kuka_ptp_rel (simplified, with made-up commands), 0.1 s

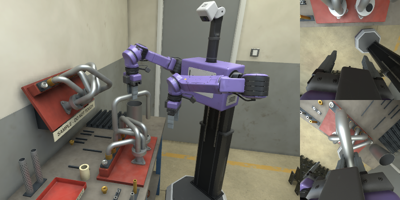R joints 116 29 77 85 -30 -114 89, 532 -111 1164, -1 -1 -100, 4 -100 1, 27. L joints 109 35 75 117 -49 -96 48, 404 72 1051, 0 0 -100, -87 -50 0, 81. Torso joints 822. Base. Camera 1061 717 1523, -57 -74 -36, -79 61 2

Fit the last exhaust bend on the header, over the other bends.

R: PTP_REL {A1 -1.92, A2 -0.10, A3 -0.28, A4 -0.02, A5 -2.59, A6 2.34, A7 -0.53}
R: GRIP(17.4)
L: PTP_REL {A1 0.04, A2 0.06, A3 0.02, A4 0.05, A5 0.04, A6 -0.02, A7 0.00}
